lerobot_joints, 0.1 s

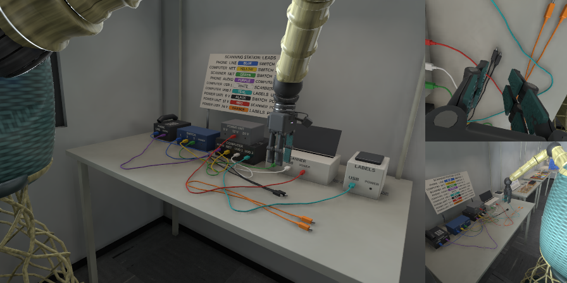R joints 130 50 23 104 -71 -52 126, 703 -431 911, 1 0 -100, -100 6 -1, 36. Torso joints 684. Base. Camera -68 -806 1188, 73 62 -27, 66 -75 4
{"j1.pos": 129.6, "j2.pos": 50.4, "j3.pos": 22.7, "j4.pos": 104.5, "j5.pos": -70.8, "j6.pos": -52.1, "j7.pos": 126.3, "grip.pos": 32, "t1.pos": 683.8, "forward.pos": 0.0, "left.pos": 0.0, "turn_left.pos": 0.0}

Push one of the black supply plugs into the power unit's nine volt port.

{"j1.pos": 127.7, "j2.pos": 50.5, "j3.pos": 21.7, "j4.pos": 103.8, "j5.pos": -72.1, "j6.pos": -49.9, "j7.pos": 128.9, "grip.pos": 32, "t1.pos": 683.6, "forward.pos": 0.0, "left.pos": 0.0, "turn_left.pos": 0.0}
